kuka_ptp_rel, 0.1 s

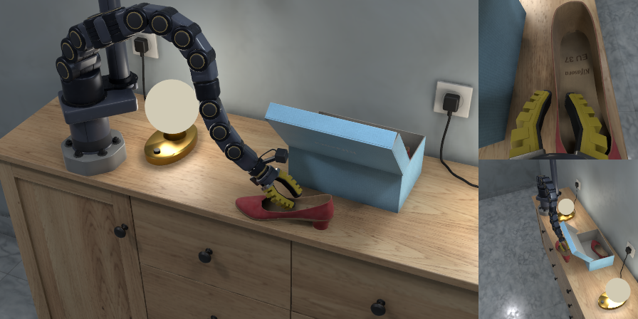R joints -28 22 -14 25 -14 -13 -137, 395 386 40, 41 62 -67, 60 -74 -31, 19. Camera 1608 -138 1052, -78 26 -57, 34 94 -3

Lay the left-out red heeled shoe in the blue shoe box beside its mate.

GRIP(0.1)
